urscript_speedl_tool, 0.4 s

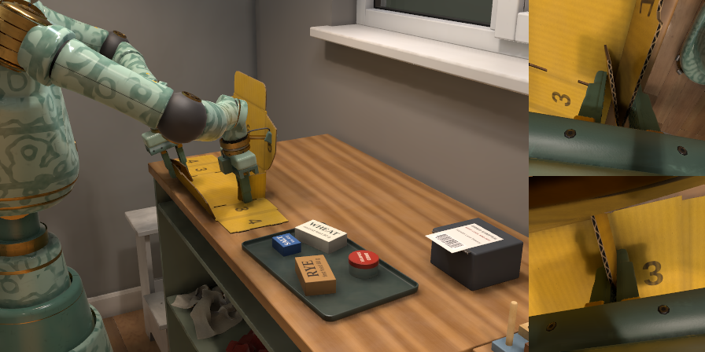R -58 588 1424, 14 99 7, 41 0 -91, 3. L -233 567 1558, 23 97 9, -89 24 -40, 24. Base. Camera 605, -1 35 94, 100 3 0

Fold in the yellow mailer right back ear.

speedl(in_tool([0.000, 0.000, 0.000, 0.00, 0.00, 0.00]), a=5) # right
rq_move(255) # right
speedl(in_tool([-0.020, -0.017, -0.108, -0.02, 0.08, 0.00]), a=5) # left
rq_move(215) # left
set_base([0.000, 0.000, 0.000])
